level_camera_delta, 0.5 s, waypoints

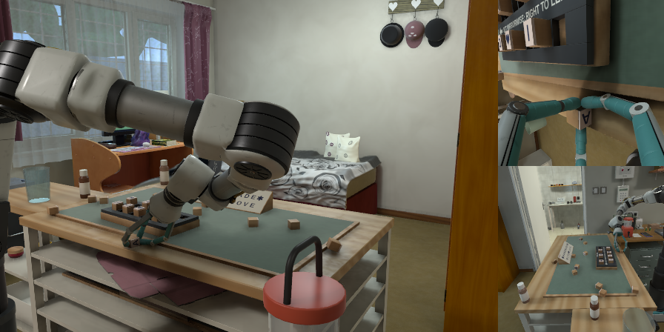R -294 381 1056, -56 68 47, 13 63 -76, 20, tips 0 -7 199, 6 3 200, -31 18 202. Base. Camera 398, 0 17 99, 100 0 0

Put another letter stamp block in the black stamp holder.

R500475505490511507485t500502500i498499500m502499500
